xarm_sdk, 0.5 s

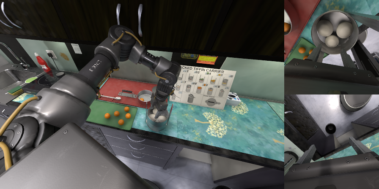R 355 -524 327, 0 0 -100, 0 100 0, 110. L 483 188 136, -16 13 -98, -63 -78 0, 63. Base. Head 33 44. Camera 119 44 658, 61 39 -69, 54 -84 0
right.set_servo_cartesian([354.9, -523.6, 326.7, 180.0, 0.0, 180.0])
right.set_gripper_position(850)
left.set_servo_cartesian([482.8, 188.2, 136.4, 179.9, 12.1, -38.9])
left.set_gripper_position(484)
base.move(0.0, 0.0, 0.0)
head.move(32.7, 44.0)

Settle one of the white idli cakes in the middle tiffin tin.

right.set_servo_cartesian([355.0, -523.6, 326.6, 180.0, 0.0, 180.0])
left.set_servo_cartesian([482.9, 189.2, 100.6, 179.9, 12.1, -38.9])
